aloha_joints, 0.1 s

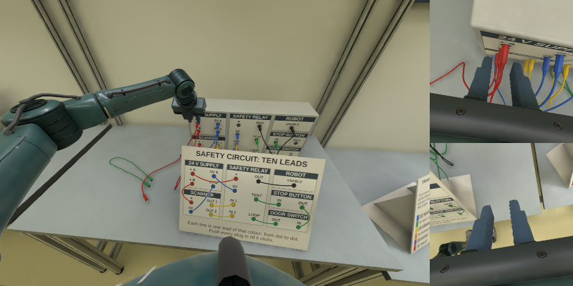R joints 96 102 -67 128 96 -91 27, 337 -417 361, 42 0 -91, 1 -100 1, 22. L joints 89 26 -87 74 66 -72 48, 655 137 247, 49 -2 -87, -4 -100 -1, 25. Torso joints 497. Base. Head 5 40. Camera 114 7 584, 76 7 -64, 8 -100 0
[1.548, 0.462, -1.511, 1.297, 1.159, -1.261, 0.841, 0.22, 1.679, 1.781, -1.165, 2.240, 1.675, -1.595, 0.463, 0.20, 0.497, 0.000, 0.000, 0.000, 0.085, 0.699]

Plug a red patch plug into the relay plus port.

[1.552, 0.604, -1.479, 1.452, 1.235, -1.264, 0.670, 0.22, 1.679, 1.780, -1.165, 2.241, 1.675, -1.596, 0.464, 0.20, 0.497, 0.000, 0.000, 0.000, 0.086, 0.699]
